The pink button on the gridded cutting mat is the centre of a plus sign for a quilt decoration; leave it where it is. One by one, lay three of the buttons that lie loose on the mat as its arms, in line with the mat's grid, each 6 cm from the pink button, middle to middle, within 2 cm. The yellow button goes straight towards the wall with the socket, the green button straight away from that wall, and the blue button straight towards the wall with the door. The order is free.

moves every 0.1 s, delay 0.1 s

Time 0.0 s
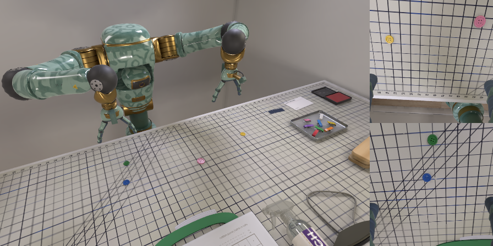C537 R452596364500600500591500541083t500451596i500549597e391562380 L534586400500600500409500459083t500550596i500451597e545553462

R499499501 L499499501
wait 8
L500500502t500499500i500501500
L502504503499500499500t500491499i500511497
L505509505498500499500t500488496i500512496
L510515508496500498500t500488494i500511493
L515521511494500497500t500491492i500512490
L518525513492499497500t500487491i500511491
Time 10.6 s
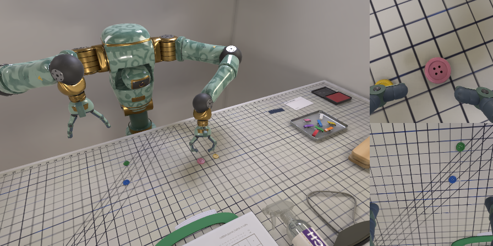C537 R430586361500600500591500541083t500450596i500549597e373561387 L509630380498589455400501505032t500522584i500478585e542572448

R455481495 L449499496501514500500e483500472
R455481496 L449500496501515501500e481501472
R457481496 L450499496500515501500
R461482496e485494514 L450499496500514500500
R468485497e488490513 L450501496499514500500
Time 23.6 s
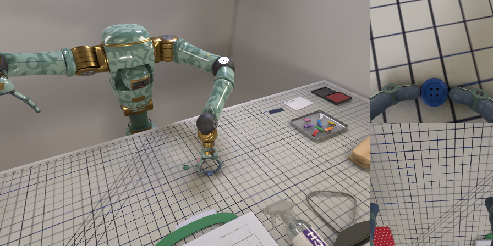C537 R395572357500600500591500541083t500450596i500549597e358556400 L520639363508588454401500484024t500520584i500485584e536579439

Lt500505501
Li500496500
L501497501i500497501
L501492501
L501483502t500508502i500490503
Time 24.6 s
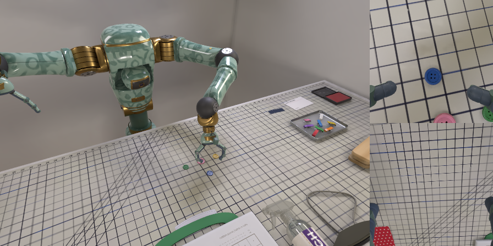C537 R395572357500600500591500541083t500450596i500549597e358556400 L519621368508588454401500484052t500532587i500469587e541568446

L497471523
L497479518
L498486512
L499491508
L499494505
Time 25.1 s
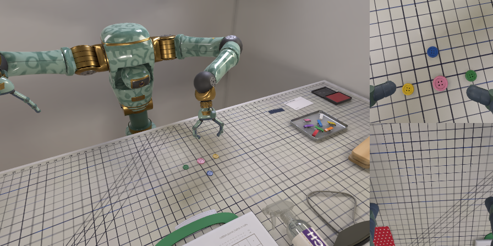C537 R395572357500600500591500541083t500450596i500549597e358556400 L518609377508588454401500484052t500532587i500469587e544563453

L500497503
hold
hold
hold
hold
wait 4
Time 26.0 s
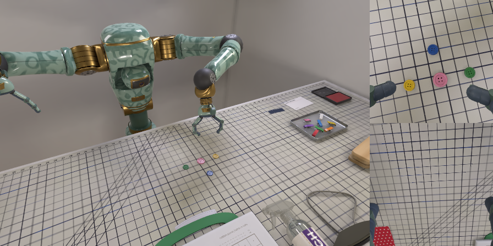C537 R395572357500600500591500541083t500450596i500549597e358556400 L518608378508588454401500484052t500532587i500469587e544563453

hold
hold
hold
hold
hold
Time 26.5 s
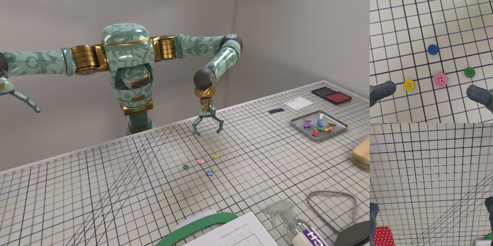C537 R395572357500600500591500541083t500450596i500549597e358556400 L518608378508588454401500484052t500532587i500469587e544563453

hold
hold
hold
hold
hold
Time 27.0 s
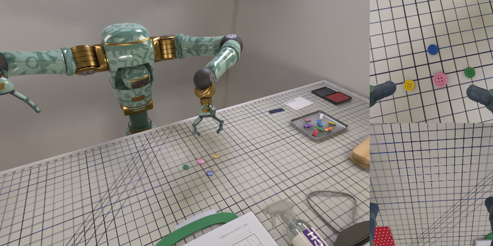C537 R395572357500600500591500541083t500450596i500549597e358556400 L518608378508588454401500484052t500532587i500469587e544563453

done
